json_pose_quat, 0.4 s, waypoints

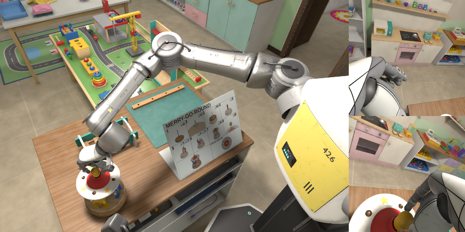R 741 -204 229, -1 -2 -100, 98 -22 -1, 22, tips 14 24 134, 17 78 136, 7 46 80, -11 43 71. L 658 139 559, 13 -73 -67, -86 -42 30, 104, tips 9 10 133, 25 -112 135, 7 -113 135, -11 -113 131. Base. Camera 540 265 1009, -13 -67 -73, -99 16 3
{"right": {"position": [0.741, -0.204, 0.229], "rotation": [0.004, 0.781, 0.624, -0.010], "gripper": 0.022, "thumb": [0.014, 0.024, 0.134], "index": [0.017, 0.078, 0.136], "middle": [0.007, 0.046, 0.080], "ring": [-0.011, 0.043, 0.071]}, "left": {"position": [0.658, 0.139, 0.559], "rotation": [0.320, 0.805, -0.433, 0.250], "gripper": 0.104, "thumb": [0.009, 0.010, 0.133], "index": [0.025, -0.112, 0.135], "middle": [0.007, -0.113, 0.135], "ring": [-0.011, -0.113, 0.131]}, "base": [0.000, 0.000, 0.000]}

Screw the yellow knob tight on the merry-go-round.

{"right": {"position": [0.742, -0.205, 0.231], "rotation": [0.002, 0.636, 0.771, -0.001], "index": [0.016, 0.078, 0.136], "middle": [0.007, 0.047, 0.079]}, "left": {"position": [0.658, 0.138, 0.559], "rotation": [0.319, 0.805, -0.433, 0.250]}}
